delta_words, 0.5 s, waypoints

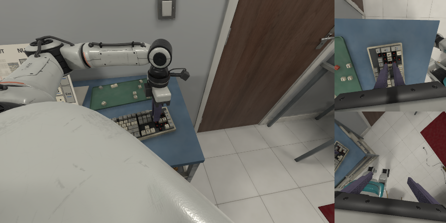R 311 72 -27, 0 100 0, 75 0 -66, 128. L -48 422 346, -12 99 -3, 31 1 -95, 17. Base. Head 41 49. Camera 1337, 0 75 66, 100 0 0

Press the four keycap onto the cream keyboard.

R right 0 L down 18 tipright 1 close 8 B500500500
